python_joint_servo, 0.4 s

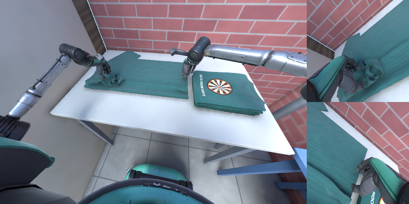R joints 99 23 -104 72 -113 59 -120, 653 -72 874, -9 1 -100, 100 -2 -9, 41, tips 15 19 124, 21 74 125, 4 75 125, -13 75 121, -28 77 109. L joints 38 55 -19 92 51 -68 14, 586 392 880, 1 0 -100, -100 0 -1, 37, tips 16 -22 124, 21 -73 125, 4 -75 125, -13 -74 122, -28 -77 109. Torso joints 229. Base. Head 10 45. Camera 140 14 1271, 59 12 -80, 17 -98 -2
right.servo_j([1.734, 0.400, -1.811, 1.261, -1.971, 1.023, -2.086])
right.gripper.move(0.041)
right.move_thumb(0.015, 0.019, 0.124)
right.move_index(0.021, 0.074, 0.125)
right.move_middle(0.004, 0.075, 0.125)
right.move_ring(-0.013, 0.075, 0.121)
right.move_little(-0.028, 0.077, 0.109)
left.servo_j([0.657, 0.963, -0.336, 1.609, 0.897, -1.186, 0.237])
left.gripper.move(0.037)
left.move_thumb(0.016, -0.022, 0.124)
left.move_index(0.021, -0.073, 0.125)
left.move_middle(0.004, -0.075, 0.125)
left.move_ring(-0.013, -0.074, 0.122)
left.move_little(-0.028, -0.077, 0.109)
torso.move(0.229)
base.move(0.000, 0.000, 0.000)
head.move(0.175, 0.784)

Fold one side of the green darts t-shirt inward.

right.move_thumb(0.015, 0.018, 0.124)
left.servo_j([0.591, 0.969, -0.336, 1.667, 0.870, -1.165, 0.290])
left.gripper.move(0.038)
left.move_thumb(0.015, -0.020, 0.124)
left.move_index(0.021, -0.073, 0.126)
left.move_middle(0.004, -0.073, 0.125)
